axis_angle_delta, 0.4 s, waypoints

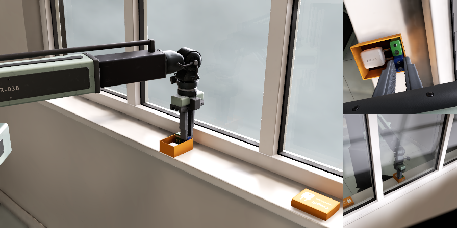R 404 -616 54, 0 0 -100, 71 -70 0, 17. Camera -920 -560 628, 94 0 -35, 0 -100 1

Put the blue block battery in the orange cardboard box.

position: 0.0 0.0 0.3; gripper: 3.2
